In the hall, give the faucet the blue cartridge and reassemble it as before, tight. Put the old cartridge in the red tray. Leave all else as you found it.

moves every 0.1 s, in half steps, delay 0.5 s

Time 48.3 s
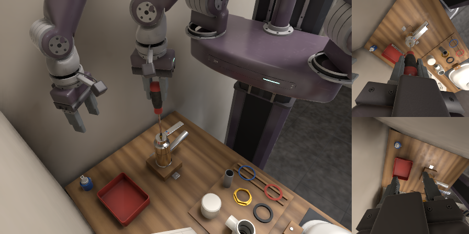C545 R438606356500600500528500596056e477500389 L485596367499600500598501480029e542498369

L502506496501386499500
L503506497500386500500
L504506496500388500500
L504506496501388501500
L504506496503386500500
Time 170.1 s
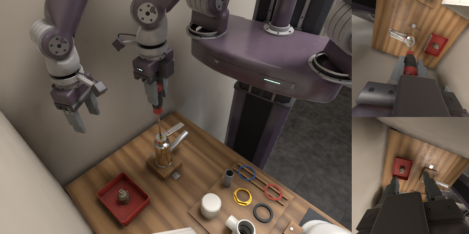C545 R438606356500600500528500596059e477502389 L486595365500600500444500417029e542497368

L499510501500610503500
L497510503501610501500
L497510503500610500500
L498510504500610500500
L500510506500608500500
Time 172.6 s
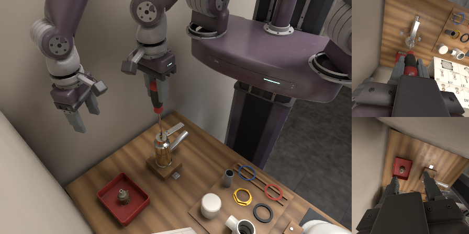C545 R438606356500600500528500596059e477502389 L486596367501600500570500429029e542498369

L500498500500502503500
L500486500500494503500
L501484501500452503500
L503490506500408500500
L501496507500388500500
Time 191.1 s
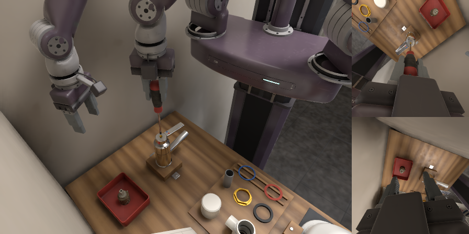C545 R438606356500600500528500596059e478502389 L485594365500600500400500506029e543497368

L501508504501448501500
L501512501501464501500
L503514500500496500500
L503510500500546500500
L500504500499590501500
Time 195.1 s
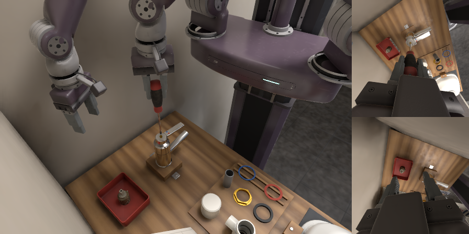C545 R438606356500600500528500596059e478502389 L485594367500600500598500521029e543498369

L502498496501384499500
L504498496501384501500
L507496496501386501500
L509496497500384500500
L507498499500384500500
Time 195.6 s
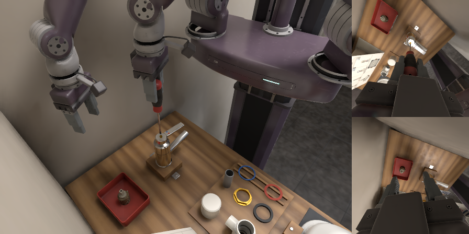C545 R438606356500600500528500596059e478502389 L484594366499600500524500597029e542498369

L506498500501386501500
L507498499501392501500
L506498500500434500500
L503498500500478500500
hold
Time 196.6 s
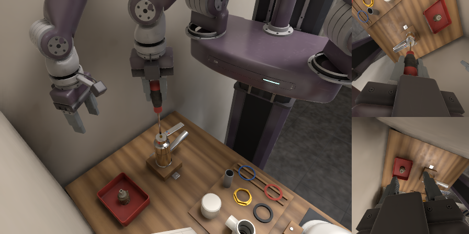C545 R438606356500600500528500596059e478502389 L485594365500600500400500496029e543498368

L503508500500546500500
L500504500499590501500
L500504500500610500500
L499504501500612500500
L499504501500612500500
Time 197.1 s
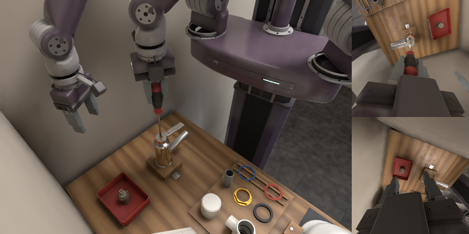C545 R438606356500600500528500596059e478502389 L485596365500600500404500471029e542499368

L500504503500614500500
L501504504500614503500
L501504504500612503500
L501504504500612500500
L501504504500614500500
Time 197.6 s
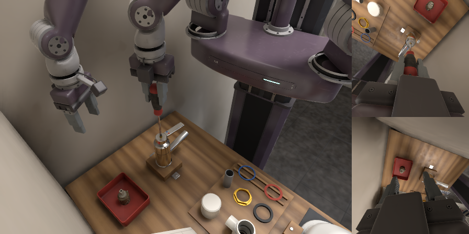C545 R438606356500600500528500596059e478502389 L484597365500600500411501546029e541499368

L504504504500614500500
L504504504500612500500
L507504504500612500500
L507504504501614501500
L508504503501614501500
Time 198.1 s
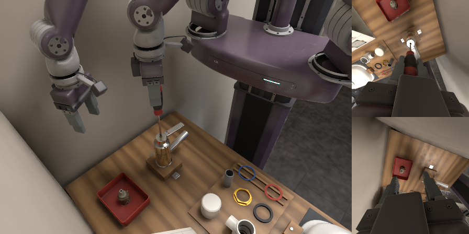C545 R438606356500600500528500596059e478502389 L484597366500600500498500600029e541500369

L508504503500612500500
L507504502500612500500
L508504500500614500500
L508504500500612500500
L509504497500612500500
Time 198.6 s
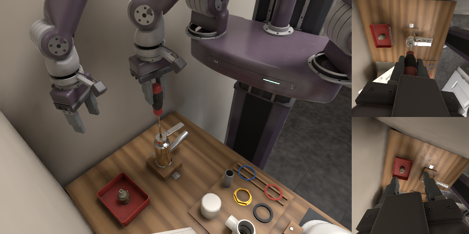C545 R438606356500600500528500596059e478502389 L484597367500600500587500549029e541499369

L507504496500614500500
L507502496500604500500
L506492497500564500500
L506480500500516500500
L503480503500456500500
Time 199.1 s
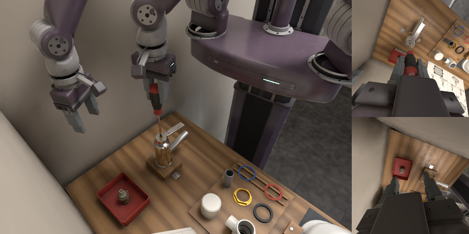C545 R438606356500600500528500596059e478502389 L485597367500600500585500448029e542499369

L501490504500408500500
L501496504500388500500
L498498504500384500500
L497498503501384501500
L497498500501386501500
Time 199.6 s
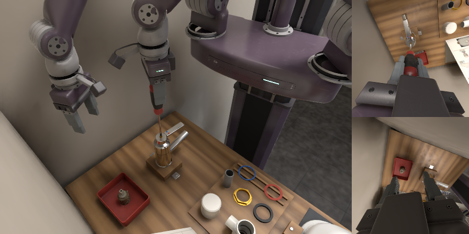C545 R438606356500600500528500596059e478502389 L486595366500600500532500405029e543497369

L499498499500384500500
L499498499500384500500
L499498499501384501500
L500498497501384501500
L502498496501386501500
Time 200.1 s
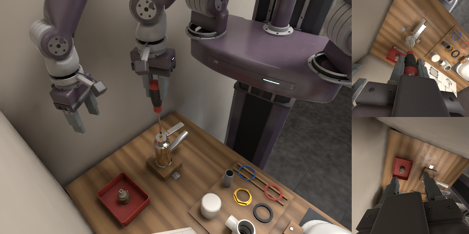C545 R438606356500600500528500596059e478502389 L485594367500600500597500477029e543497369

L502498496501384501500
L502498496501384499500
L504498496501384499500
L504498496501384501500
L506498497501384501500
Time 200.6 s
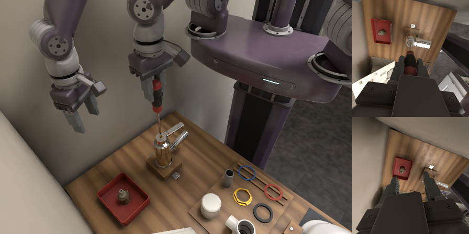C545 R438606356500600500528500596059e478502389 L484594367500600500564501577029e542498369

L509498497500386500500
L509496497500384500500
L507498499501384501500
L507498499501394501500
L506498500500434500500
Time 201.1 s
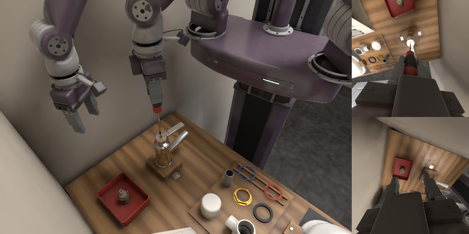C545 R438606356500600500528500596059e478502389 L484594365500600500459500591029e542498368

hold
hold
L503498500500500500500
L504498502500494500500
L504502502501472501500
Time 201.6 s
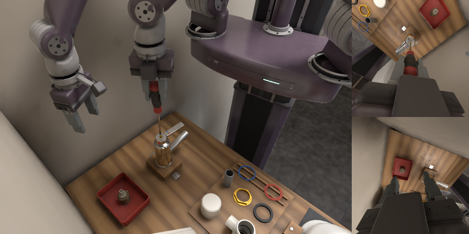C545 R438606356500600500528500596059e478502389 L485594365500600500400500506029e543498368

L506508503501452501500
L506512503500464500500
L504514502500496500500
L501508501499544501500
L500504500499584501500
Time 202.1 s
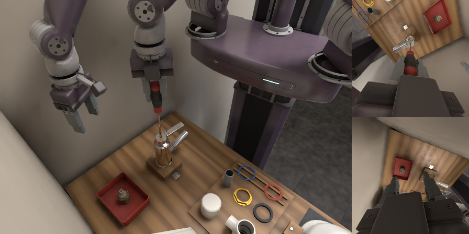C545 R438606356500600500528500596059e478502389 L485595365500600500400500494029e543498368

L499504501500600500500
L499504501500604500500
L499504501500606500500
L500504503500606500500
L501504504500606500500
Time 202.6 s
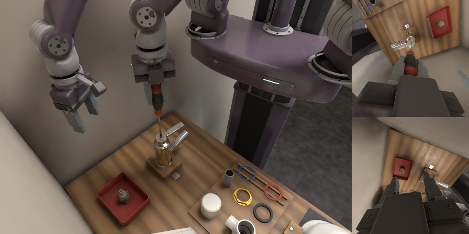C545 R438606356500600500528500596059e478502389 L485597365500600500401500485029e542499368

L501504504501606501500
L503502503501606501500
L501502504500606500500
L503502506500606500500
L504502504500606500500
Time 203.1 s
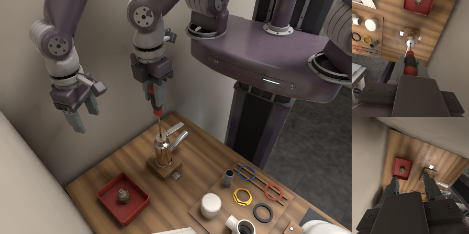C545 R438606356500600500528500596059e478502389 L484597365501600500433501574029e541500368

L507502504501606501500
L507502504501606501500
L507502504500604500500
L506502503500604500500
L507502502500606500500
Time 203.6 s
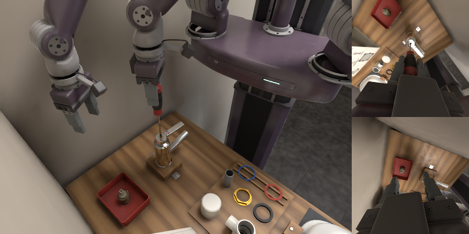C545 R438606356500600500528500596059e478502389 L484597366500600499526500597029e541500369

L507502502500600500500
L507502502500562500500
hold
hold
hold
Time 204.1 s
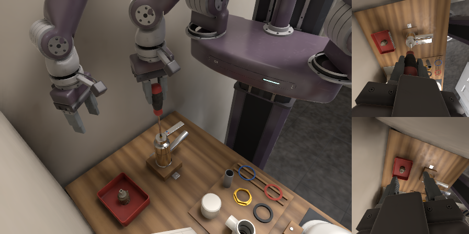C545 R438606356500600500528500596059e478502389 L484597367500600500595500530029e541499369

L506502500500542500500
L507502499500582500500
L507502499500596500500
L507502499500596500500
L506502497500596500500
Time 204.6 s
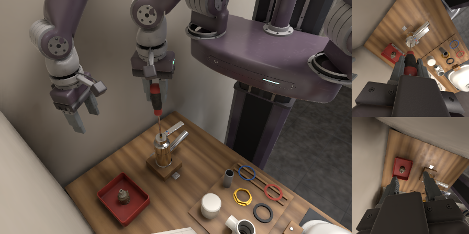C545 R438606356500600500528500596059e478502389 L485597367500600499599500484029e542499369

L506502497500592500500
L506502497500558500500
hold
hold
hold
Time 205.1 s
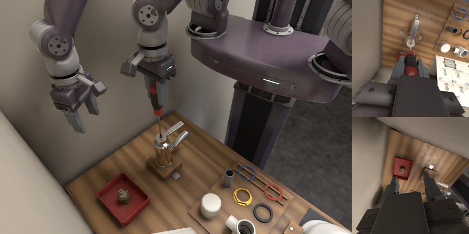C545 R438606356500600500528500596059e478502389 L486597367499600500568500426029e542498369

L504482502
L506460497500498500500
L515438483500472500500
L531446468499442499500
L537462454501428499500
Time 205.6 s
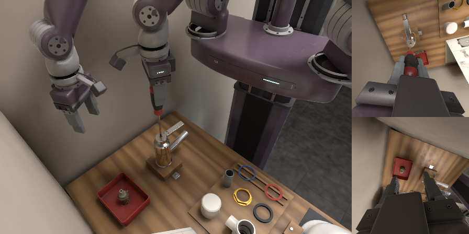C545 R438606356500600500528500596059e478502389 L486597367499600500531500405029e543498369

R507498496497496503500 L535474447501426499500
R535496478487476515500 L537482446500426500500
R568490461475456529500 L537484446499426499500
R588486456471448536500 L541486447500426500500
R590484456469446537500 L542488449500426500500
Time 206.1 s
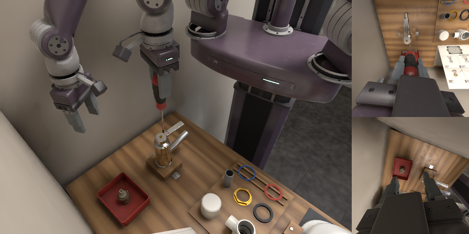C545 R438606356500600500528500596059e478502389 L490587362499600500557500418029e548493367

R588484453469446537500 L540490449500426500500
R585486453469446537500 L535490447499426499500
R589486452471448536500 L534492446499426499500
R592484452469450535500 L535492447500428500500
R590482453468450536500 L538494447500428500500
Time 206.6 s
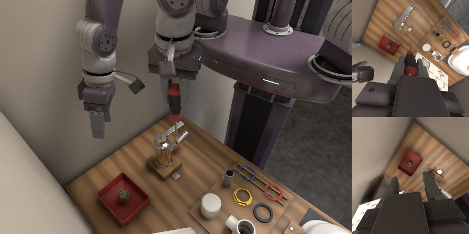C545 R452604347481596479493520598059e489494391 L499582347499600501597501476029e556488361

R590482456468452536500 L538494450500426500500
R589482457466454534500 L537494449500426500500
R587482461465456533500 L535494450499426499500
R589480466464458532500 L535496450499428499500
R591476471462460533500 L535496450500426500500
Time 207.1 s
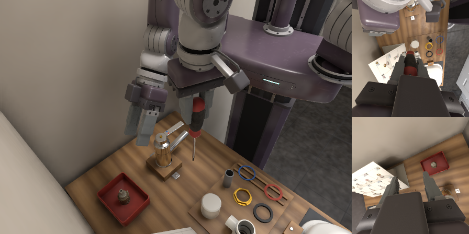C545 R475600335470575441439532573059e504492393 L509580332499600501589501545029e562485356

R593470476462464533500 L537496449500426500500
R592462481461466531500 L534498454500432500500
R594454483460468527500 L521498472499458501500
R588452483463472524500
R555470492476482515500
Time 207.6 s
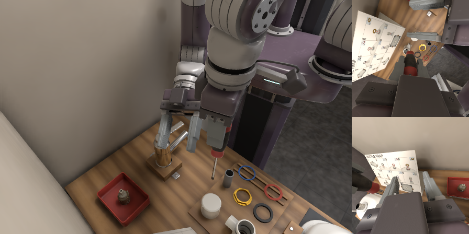C545 R499595324481543412408522531059e512501386 L519579317499600500537500593029e567484351

R518490499
hold
hold
R501498501499500501500
hold
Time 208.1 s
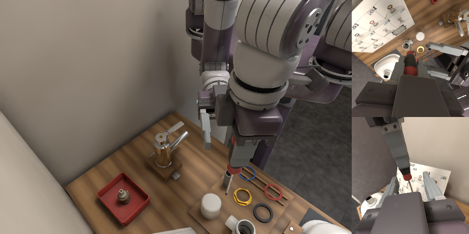C545 R523585318500508400400501500059e522511381 L524579309499600500498500600029e569484347

hold
L501498504
hold
hold
L500496503
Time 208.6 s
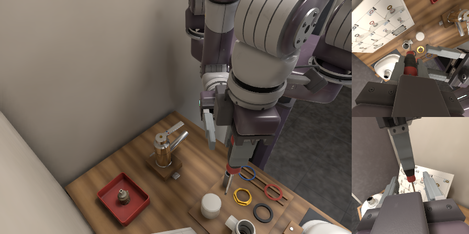C545 R523584318502506400400500498059e523512381 L524579309499600500498500600029e569484347

hold
L500498514
L498498538
L496498554
L494498558501500499500
L495498544
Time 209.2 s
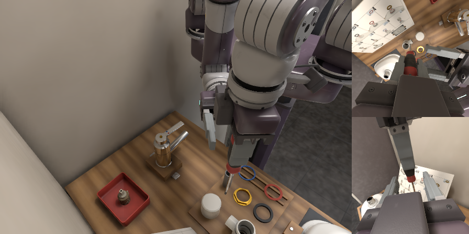C545 R523584317502506400400500498059e523513381 L524579309499600500498500600029e569484347

L498498521
hold
hold
R501498501500500500460
R501498504500500500460
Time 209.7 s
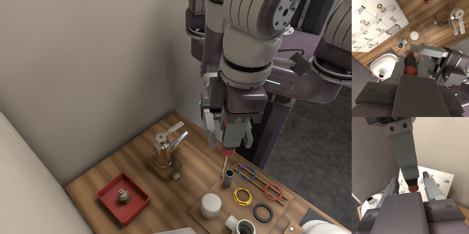C545 R523584318502506400400500498059e523513381 L523579320499600499498501600029e570483352

R501498504500500500460
R503498503500498500469
hold
hold
hold
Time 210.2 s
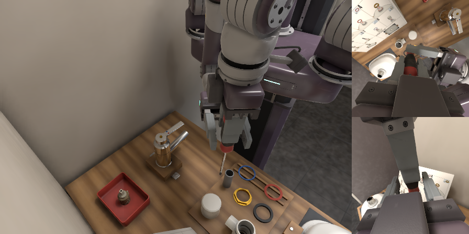C545 R523584317502506400400500498039e523513381 L522579321500600500498500600029e570482353

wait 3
L499498501499500501529
hold
R504498502500500500500
hold
L503482503499500501500
L501450504497500503500
